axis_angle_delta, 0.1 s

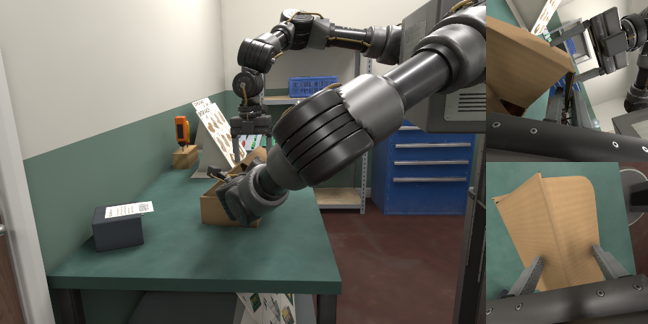R 536 -1 160, -3 0 -100, -100 2 3, 83. L 502 87 149, -3 -100 1, -58 2 82, 14. Base. Camera 329 951 396, 24 -94 -24, -97 -23 -4

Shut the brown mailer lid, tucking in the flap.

right position: 0.1 -0.1 -0.1; rotation: -0.33 -0.94 0.04 0.2; gripper: 8.2
left position: 0.1 0.4 0.0
base: 0.0 0.0 0.0
